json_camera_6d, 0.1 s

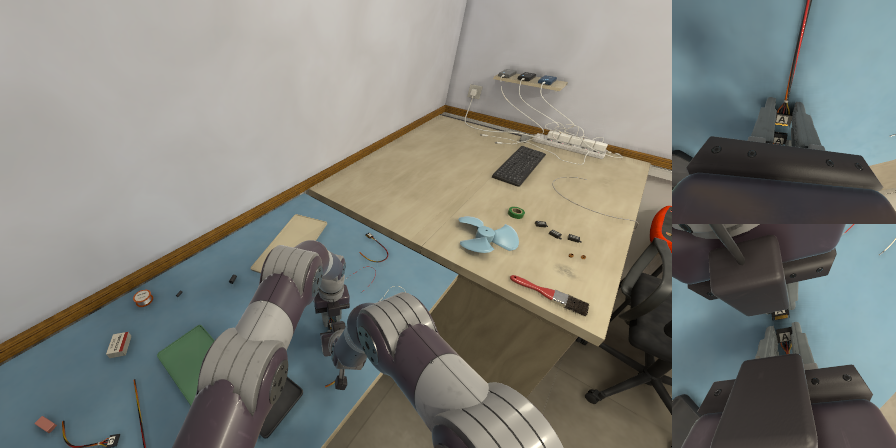R -1 309 895, -13 17 98, 98 -12 15, 23. L -13 281 942, 0 78 62, 98 -12 15, 25. Base. Camera 821, 0 -78 -63
{"right": {"position": [-0.001, 0.309, 0.895], "rotation": [-0.138, -0.978, 0.155, 0.982, -0.115, 0.147], "gripper": 0.023}, "left": {"position": [-0.013, 0.281, 0.942], "rotation": [-0.195, -0.613, 0.766, 0.981, -0.122, 0.152], "gripper": 0.025}, "base": [0.000, 0.000, 0.000]}

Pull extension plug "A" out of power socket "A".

{"right": {"position": [-0.001, 0.309, 0.895], "rotation": [-0.137, -0.978, 0.155, 0.983, -0.115, 0.146], "gripper": 0.000}, "left": {"position": [-0.015, 0.276, 0.947], "rotation": [-0.195, -0.616, 0.763, 0.981, -0.123, 0.152], "gripper": 0.000}, "base": [0.000, 0.000, 0.000]}
